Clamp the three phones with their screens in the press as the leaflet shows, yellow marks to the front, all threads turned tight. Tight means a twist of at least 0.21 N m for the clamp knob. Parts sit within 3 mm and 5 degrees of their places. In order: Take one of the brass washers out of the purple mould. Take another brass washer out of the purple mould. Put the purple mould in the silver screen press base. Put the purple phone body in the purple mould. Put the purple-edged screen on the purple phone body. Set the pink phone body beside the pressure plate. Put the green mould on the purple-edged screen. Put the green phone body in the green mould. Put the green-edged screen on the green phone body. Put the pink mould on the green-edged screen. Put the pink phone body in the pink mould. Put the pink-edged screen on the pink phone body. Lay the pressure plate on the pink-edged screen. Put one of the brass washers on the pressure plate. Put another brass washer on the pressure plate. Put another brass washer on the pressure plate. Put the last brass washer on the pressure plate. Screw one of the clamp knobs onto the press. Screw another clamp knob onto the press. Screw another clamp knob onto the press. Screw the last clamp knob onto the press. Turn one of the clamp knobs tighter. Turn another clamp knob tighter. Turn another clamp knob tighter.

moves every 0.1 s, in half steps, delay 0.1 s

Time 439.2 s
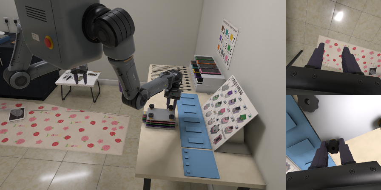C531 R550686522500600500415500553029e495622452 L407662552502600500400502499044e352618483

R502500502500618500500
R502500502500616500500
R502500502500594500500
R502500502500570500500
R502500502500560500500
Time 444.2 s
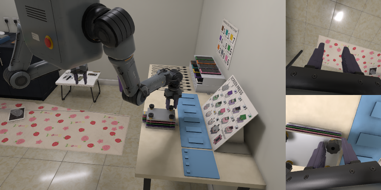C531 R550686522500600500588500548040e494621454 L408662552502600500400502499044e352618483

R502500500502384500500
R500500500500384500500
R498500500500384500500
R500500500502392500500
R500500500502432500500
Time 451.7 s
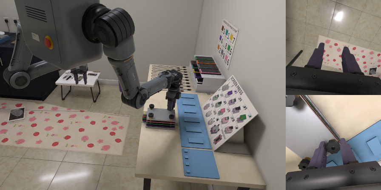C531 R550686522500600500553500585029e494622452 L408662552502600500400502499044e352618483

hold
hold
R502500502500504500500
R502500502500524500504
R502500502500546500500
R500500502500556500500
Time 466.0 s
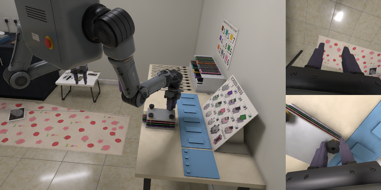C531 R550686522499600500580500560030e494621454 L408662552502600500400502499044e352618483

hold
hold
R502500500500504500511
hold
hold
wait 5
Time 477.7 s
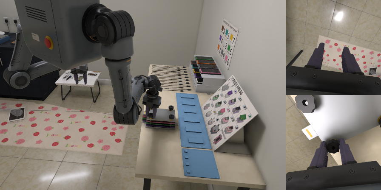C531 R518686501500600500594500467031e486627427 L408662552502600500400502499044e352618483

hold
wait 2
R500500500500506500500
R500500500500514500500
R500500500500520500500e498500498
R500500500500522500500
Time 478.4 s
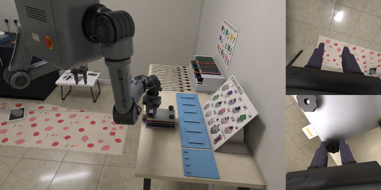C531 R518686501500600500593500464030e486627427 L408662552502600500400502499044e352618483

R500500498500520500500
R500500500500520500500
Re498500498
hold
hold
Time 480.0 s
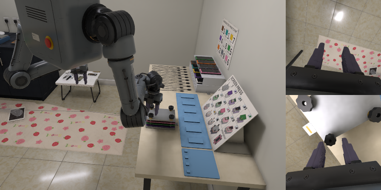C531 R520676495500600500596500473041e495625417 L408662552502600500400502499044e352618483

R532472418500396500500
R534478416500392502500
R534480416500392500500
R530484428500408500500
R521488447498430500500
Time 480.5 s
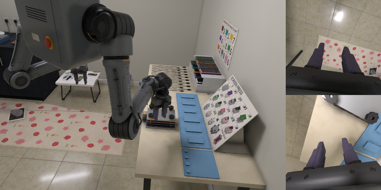C531 R529670473500600501577500563041e484624401 L408662552502600500400502499044e352618483

R513492472498460500500
hold
R500500498500498500500
hold
hold
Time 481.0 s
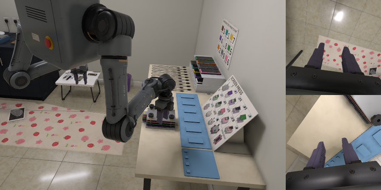C531 R530669469500600500565500576041e481623400 L408662552502600500400502499044e352618483

hold
hold
hold
hold
hold
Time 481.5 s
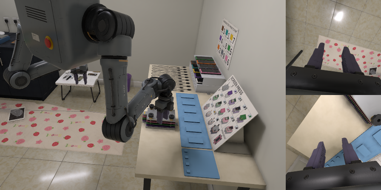C531 R530669469500600500565500576041e481623400 L408662552502600500400502499044e352618483

hold
hold
hold
hold
hold
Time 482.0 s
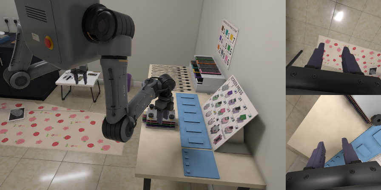C531 R530669469500600500565500576041e481623400 L408662552502600500400502499044e352618483

done
